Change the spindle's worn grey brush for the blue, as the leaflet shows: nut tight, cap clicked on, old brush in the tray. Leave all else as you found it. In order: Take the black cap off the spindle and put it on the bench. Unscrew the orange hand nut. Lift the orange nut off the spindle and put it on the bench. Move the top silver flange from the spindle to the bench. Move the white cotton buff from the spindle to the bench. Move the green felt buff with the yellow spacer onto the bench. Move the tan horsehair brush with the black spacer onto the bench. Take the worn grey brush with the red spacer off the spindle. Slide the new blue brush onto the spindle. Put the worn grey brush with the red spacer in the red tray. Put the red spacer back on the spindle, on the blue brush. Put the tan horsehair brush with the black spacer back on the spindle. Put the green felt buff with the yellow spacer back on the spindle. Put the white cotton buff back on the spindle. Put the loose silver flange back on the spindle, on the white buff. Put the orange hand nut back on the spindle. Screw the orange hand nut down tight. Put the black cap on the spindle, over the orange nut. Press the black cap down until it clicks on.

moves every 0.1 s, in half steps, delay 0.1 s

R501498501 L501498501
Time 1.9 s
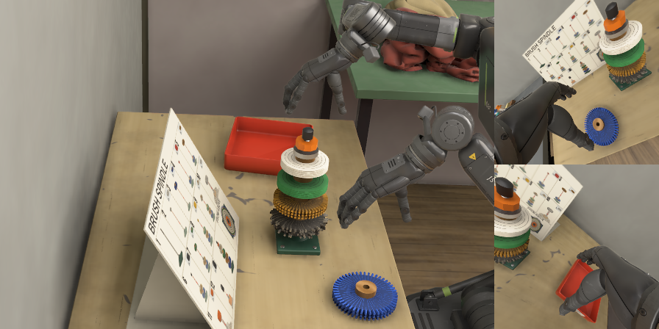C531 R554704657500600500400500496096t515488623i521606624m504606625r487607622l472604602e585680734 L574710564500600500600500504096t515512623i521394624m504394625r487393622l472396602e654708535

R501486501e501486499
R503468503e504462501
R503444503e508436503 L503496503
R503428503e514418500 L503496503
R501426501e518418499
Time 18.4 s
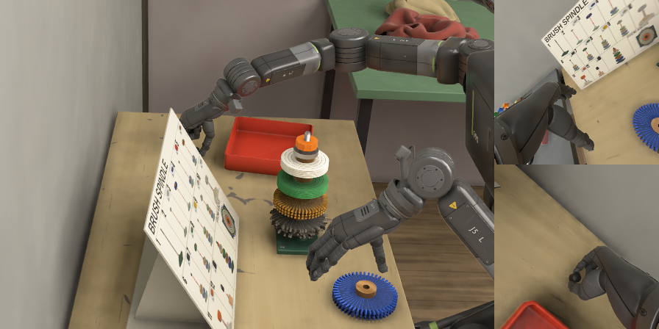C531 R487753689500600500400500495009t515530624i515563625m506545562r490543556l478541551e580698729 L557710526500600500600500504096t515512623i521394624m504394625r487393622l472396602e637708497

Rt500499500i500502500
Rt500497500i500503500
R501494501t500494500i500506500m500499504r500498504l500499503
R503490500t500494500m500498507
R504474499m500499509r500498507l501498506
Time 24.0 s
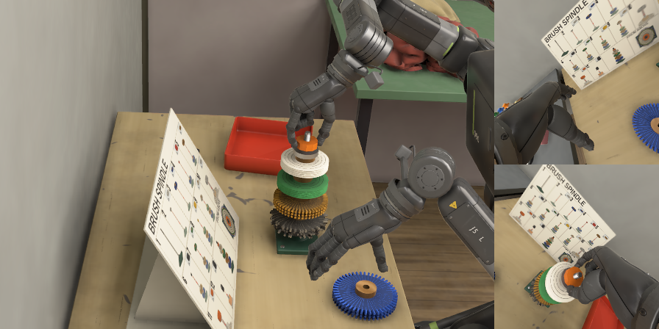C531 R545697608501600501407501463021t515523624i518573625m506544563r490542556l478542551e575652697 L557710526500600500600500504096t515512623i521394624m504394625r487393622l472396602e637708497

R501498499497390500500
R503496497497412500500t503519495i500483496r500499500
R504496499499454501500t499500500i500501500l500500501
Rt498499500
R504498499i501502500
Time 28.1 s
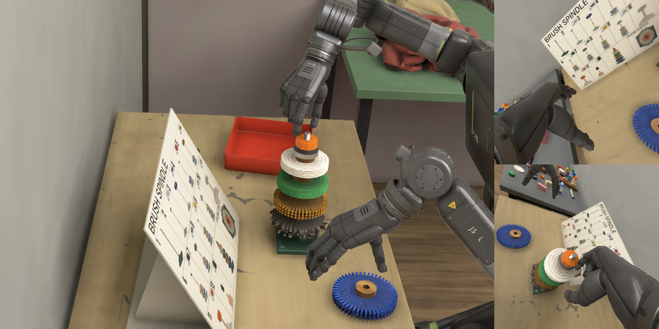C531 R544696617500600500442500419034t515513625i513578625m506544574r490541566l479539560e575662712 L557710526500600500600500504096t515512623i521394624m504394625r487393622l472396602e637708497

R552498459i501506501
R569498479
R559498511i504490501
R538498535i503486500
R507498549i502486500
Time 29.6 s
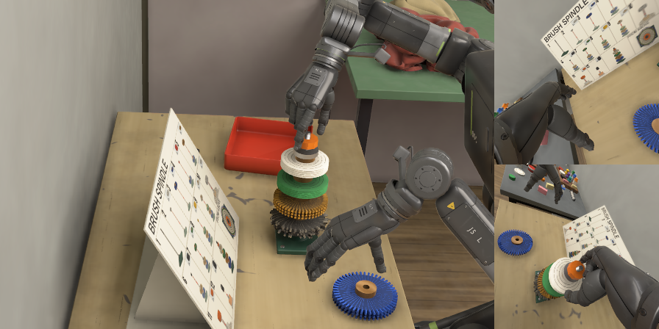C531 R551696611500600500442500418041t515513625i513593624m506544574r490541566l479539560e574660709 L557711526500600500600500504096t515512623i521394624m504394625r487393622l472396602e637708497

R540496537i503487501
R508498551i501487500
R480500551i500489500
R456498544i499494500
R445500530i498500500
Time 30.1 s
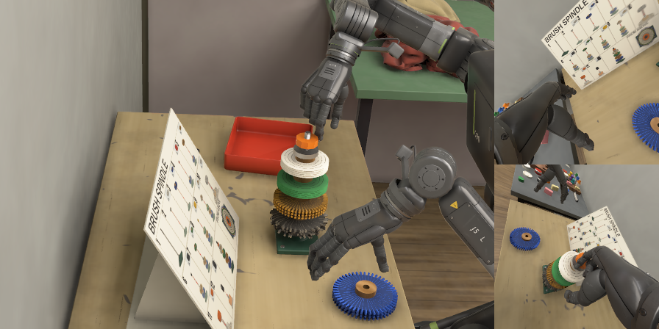C531 R552695620500600500443500418031t515513625i518572625m506544574r490541566l479539560e577661717 L557710526500600500600500504096t515512623i521394624m504394625r487393622l472396602e637708497

R449500500i498505500
R465500470i498506500
R496498451i498508500
R527498445i499510501
R552498459i501508501
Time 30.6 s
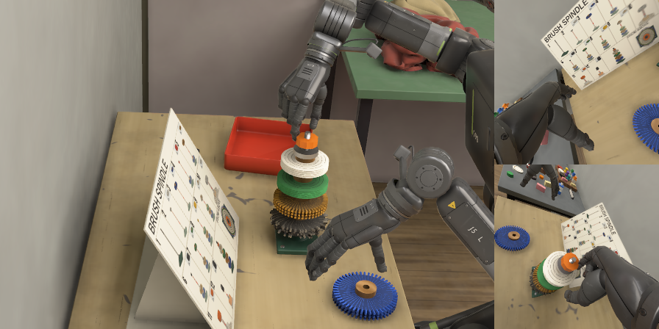C531 R544696615500600500441500419037t515513625i512586625m506544574r490541566l479539560e575661710 L556710526500600500600500504096t515512623i521394624m504394625r487393622l472396602e637708497

R569498479
R561496513i504490501
R541496535i503487501
R508498551i501486500
R482498552i500488499e511508537
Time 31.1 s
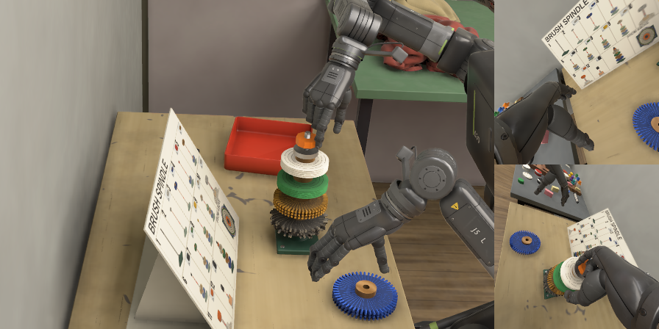C531 R556695615500600500443500418036t515512625i518582626m506544574r490541566l479539560e576660714 L558710526500600500600500504096t515512623i521394624m504394625r487393622l472396602e637708497

R456498544e508508528
R445498530i498500500
R449500500i498505501
R462500467i497507501
R484498436i498507500
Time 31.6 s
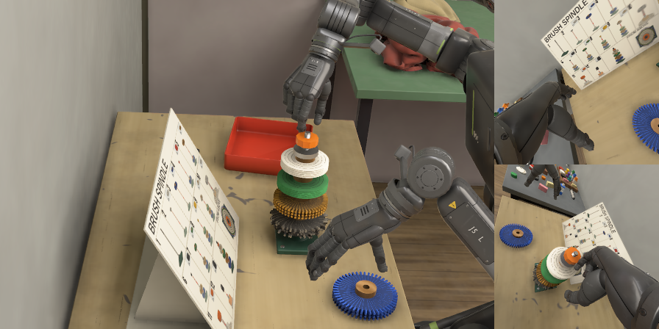C531 R544695619500600500442500418031t515513625i515574625m506544574r490541566l479539560e576662714 L557710526500600500600500504096t515512623i521394624m504394625r487393622l472396602e637708497

R504498419i499509500
R514498441i501505500
Ri501501500
R503496503i501499500
hold
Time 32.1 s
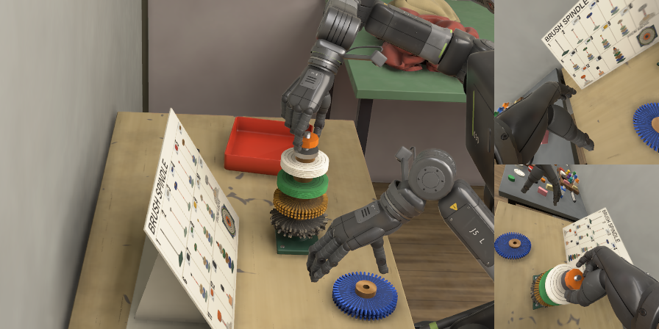C531 R545695608500600500443500418036t515512624i515582625m506544574r490541566l479539560e573661704 L557710526500600500600500504096t515512623i521394624m504394625r487393622l472396602e637708497

hold
R537498511500510500500
R569496521500520500500
R569494527499526501500
R547498533500526500500i500495500e517472520
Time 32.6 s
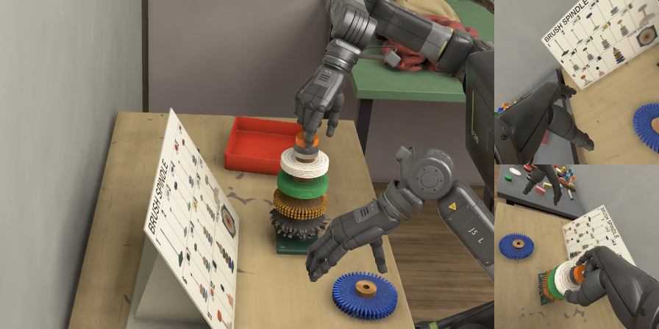C531 R555695610500600500434500425037t515512625i516585625m506544574r490541566l479539560e575657708 L557710526500600500600500504096t515512623i521394624m504394625r487393622l472396602e637708497

R517500540500528500500i499495500e516478521
R496500544501528499500e514484523
R476500541501528499500i498501500
R465498533500528500500
R459498507500528500500i499506501
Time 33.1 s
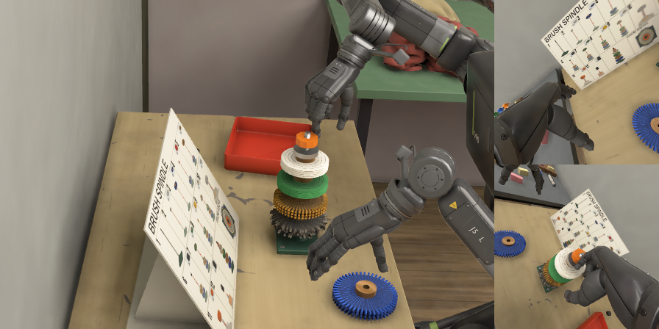C531 R553695620500600500418499442033t515512625i515577625m506544574r490541566l479539560e579654713 L557710526500600500600500504096t515512623i521394624m504394625r487393622l472396602e637708497

R460498480501526499500
R465498448501526499500i500502500
R472498429501524501500
R484498445500516503500i502499500
Ri501499500
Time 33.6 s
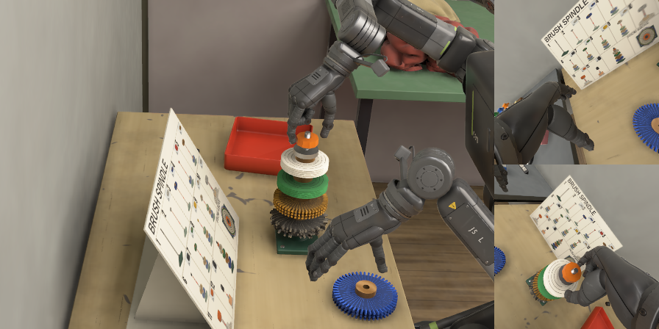C531 R545695608500600501408500460035t515513625i515582626m506544574r490541566l479539560e576651697 L557710526500600500600500504096t515512623i521394624m504394625r487393622l472396602e637708497

hold
hold
hold
Rt500505500i500495500
Rt500511500i500489500
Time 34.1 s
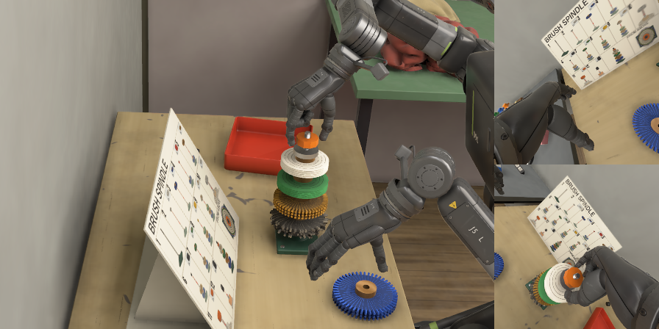C531 R545695608500600500408500461034t515513625i515581626m506544574r490541566l479539560e576651697 L557710526500600500600500504096t515512623i521394624m504394625r487393622l472396602e637708497

Rt500511500i500488500
Rt500503500i500495500
Rt500504499i501494499l500500499
Rt501512497i502487497m500500497r500500497l501500498
Rt501519495i502480494l501500497
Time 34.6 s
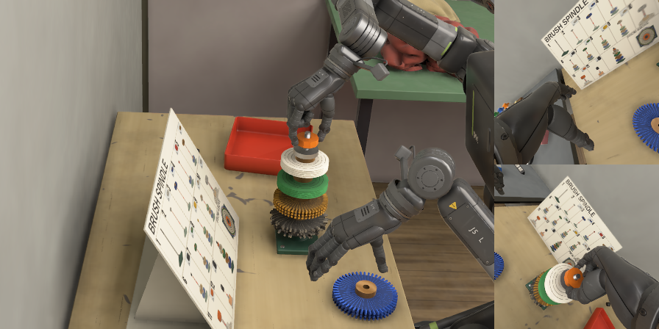C531 R545695608500600500408500461023t515520624i515573626m506544573r490541565l479539559e576651697 L557710526500600500600500504096t515512623i521394624m504394625r487393622l472396602e637708497

Ri502481495m500500497r500500497
Rt501520496i502479495m500500497r500500497l501501497
Rm500500497
Rm500500497r500500497l500501498
Rt501520495m500500497r500500497l500500498
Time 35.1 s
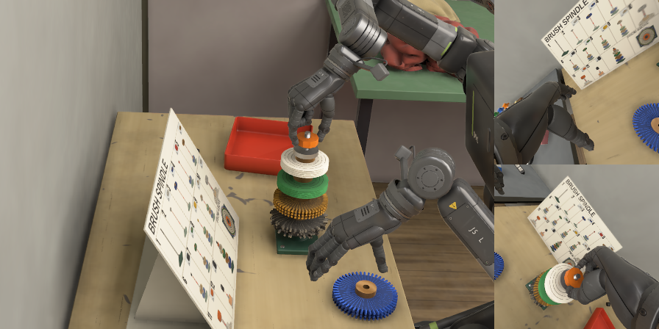C531 R545695608500600500408500461022t516521624i514572625m506544568r490541560l479540555e576651697 L557710526500600500600500504096t515512623i521394624m504394625r487393622l472396602e637708497

hold
R501498501500498500500m500500497r500501497l500501498
R501496501500484500500
R501494501500470500500
R501494504499462499500m500501498r499501499l500501499
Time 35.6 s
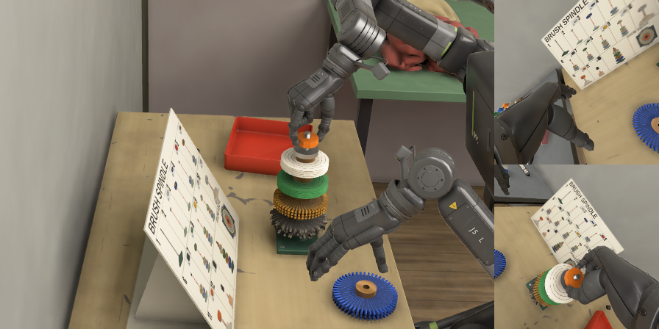C531 R545695608500600500412500452022t516521624i514572625m506544564r490541557l479541552e575652699 L557710526500600500600500504096t515512623i521394624m504394625r487393622l472396602e637708497

R503494503499460499500
R501494501500460500500
R501494501500460500500
R501494501499462501500
R503494503499464501500
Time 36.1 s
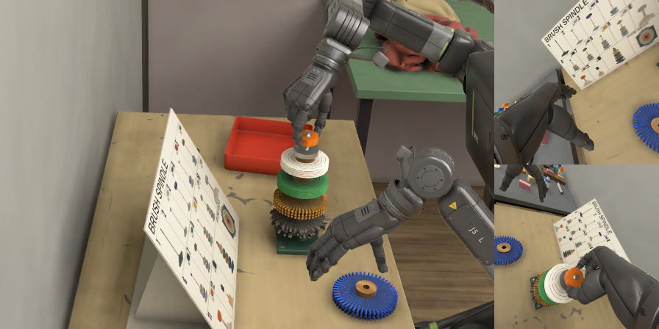C531 R545694608500600500434500424023t516521624i514572625m506545563r490542556l478542551e574659704 L557710526500600500600500504096t515512623i521394624m504394625r487393622l472396602e637708497

R503496503500476500500
Rt500520495i504479494r500501499
R501496501
hold
hold
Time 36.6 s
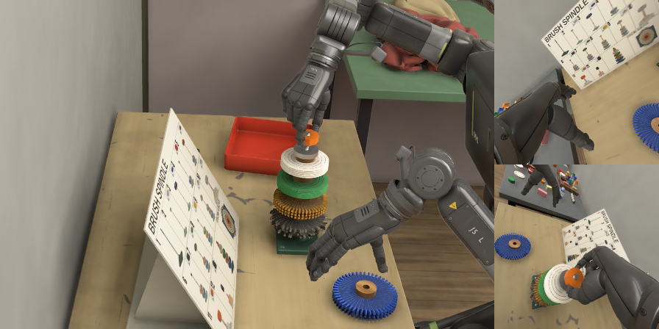C531 R545694608500600500443500418023t515521624i516572625m506545563r490543556l478542551e573660704 L557710526500600500600500504096t515512623i521394624m504394625r487393622l472396602e637708497

R503478503t500519496i502480495
R503458503
R508444503t501518496i502481496
R518448504500504500500i502482496e513468499
R541464513500512500500t502518496e517462506
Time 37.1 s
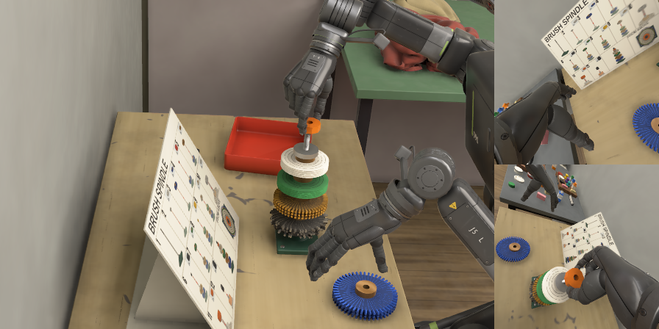C531 R546685608500600500442500419023t514520624i515572626m506545563r490543556l478542551e575656703 L557710526500600500600500504096t515512623i521394624m504394625r487393622l472396602e637708497

R566484518500520500500
R591498525500528500500
R602512528500534500500
R589532524500534500500
R568554517500534500500
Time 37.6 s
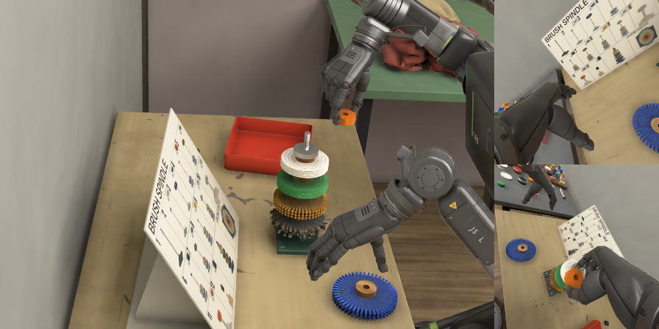C531 R567686613499600500424499435023t514520624i515572626m506545563r490543556l478542551e581647709 L557710526500600500600500504096t515512623i521394624m504394625r487393622l472396602e637708497

R545580511501536499500
R530596507501536499500
R521608507499536499500
R520612506499536499500e477520449
R520612506500536500500
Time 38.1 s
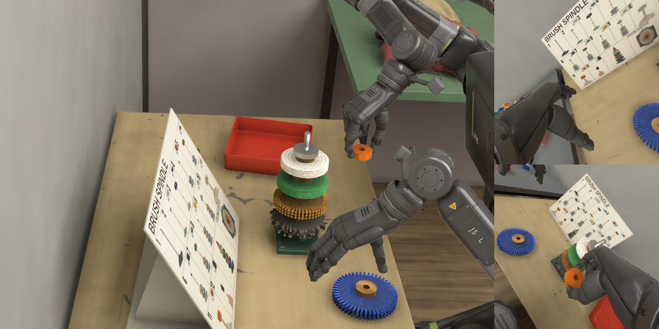C531 R574711615500600500408500462023t514520624i515572626m506545563r490543556l478542551e577649701 L557710526500600500600500504096t515512623i521394624m504394625r487393622l472396602e637708497

R518610504500534500500
R518614504500534500500
R517608506500534500500
R514594506499530501500
R511574506499524501500t503518496i502483496
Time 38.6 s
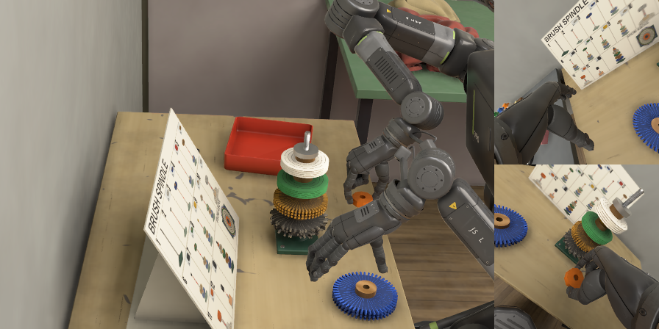C531 R578739616500600500401500490023t514520624i515572626m506545563r490543556l478542551e571661685 L557710526500600500600500504096t515512623i521394624m504394625r487393622l472396602e637708497

R508562503500514500500
R506556503
R503542503
R501526501
R501510501
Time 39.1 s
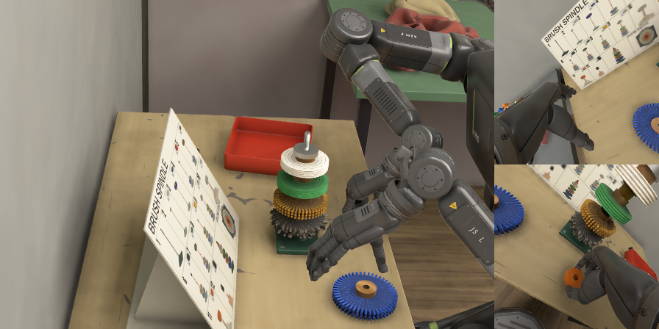C531 R579752616500600500400500496023t516520624i515572626m506545563r490543556l478542551e569670679 L557710526500600500600500504096t515512623i521394624m504394625r487393622l472396602e637708497

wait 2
Rt500509498i501491498
R501498501t499500500i500499500
Rt500499500i500501500
R501496501t500499500i500502500
Rt500499500i500502500
R500492503t500498500i500502500
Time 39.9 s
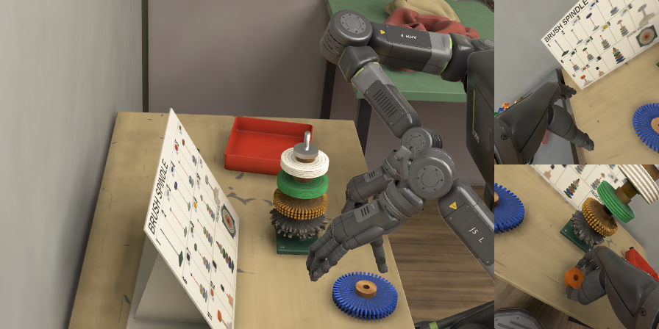C531 R579752616500600500400500496027t516518624i515574626m506545563r490543556l478542551e569670679 L557710526500600500600500504096t515512623i521394624m504394625r487393622l472396602e637708497

R500476503t500493500i500507500m500499504r500499504l501498502
R499456504499500501500t500498500i500503500m500499506l501498503
R490432513493500501500t500494500i501506500m500498507l500498505
R480414523486500500500t500493500i501507500m500500506r500499505
R472402531479500499500i500507500m500500505r500499505l500500502
